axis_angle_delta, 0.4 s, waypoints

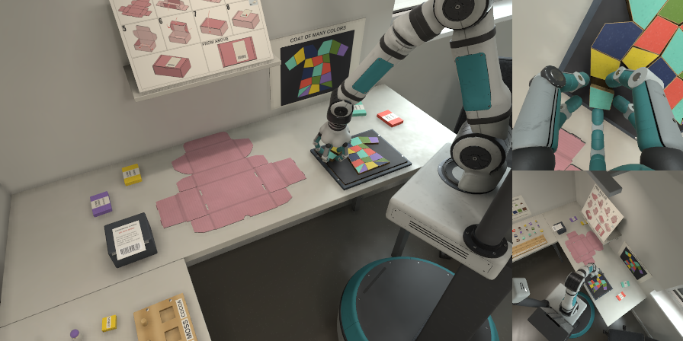R 479 26 839, 18 -16 -97, -73 64 -24, 46, tips 0 -31 147, 29 -9 146, 18 25 147, -18 25 147, -30 -10 147. Base. Camera -79 873 1688, 55 -48 -68, -69 -72 -6

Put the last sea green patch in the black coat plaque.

position: 0.2 -1.0 0.0; rotation: -0.26 -0.20 -0.94 0.1; gripper: 4.6; thumb: 0.0 0.1 0.0; index: 0.0 0.0 0.0; middle: 0.0 0.0 0.0; ring: 0.0 0.0 0.0; little: 0.0 0.0 0.0
base: 0.0 0.0 0.0
